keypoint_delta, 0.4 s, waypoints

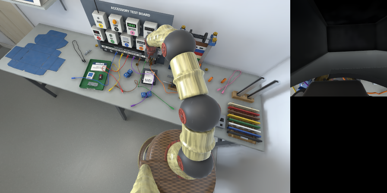R 55 832 707, 5 98 17, 95 0 -31, 11. Base. Camera 909, 0 90 43, 100 0 0

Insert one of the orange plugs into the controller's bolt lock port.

R501499503510500499490500506 B500499500
